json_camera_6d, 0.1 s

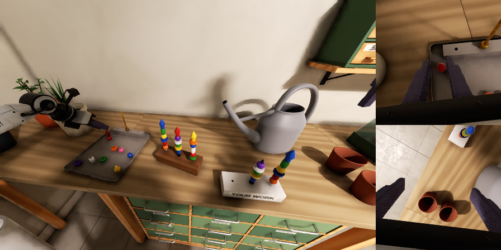R 418 -15 224, 0 82 57, -24 -56 80, 128. L -433 10 634, 11 30 95, 98 11 -15, 31. Base. Head 6 35. Camera 444, 0 -82 -57
{"right": {"position": [0.418, -0.015, 0.224], "rotation": [-0.971, 0.138, -0.194, -0.238, -0.557, 0.796], "gripper": 0.128}, "left": {"position": [-0.433, 0.010, 0.634], "rotation": [0.144, -0.948, 0.282, 0.983, 0.105, -0.147], "gripper": 0.031}, "base": [0.000, 0.000, 0.000], "head": [0.104, 0.611]}

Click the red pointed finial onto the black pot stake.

{"right": {"position": [0.418, -0.015, 0.224], "rotation": [-0.971, 0.137, -0.194, -0.238, -0.557, 0.796], "gripper": 0.128}, "left": {"position": [-0.429, 0.014, 0.644], "rotation": [0.144, -0.948, 0.283, 0.983, 0.106, -0.148], "gripper": 0.031}, "base": [0.000, 0.000, 0.000], "head": [0.105, 0.611]}
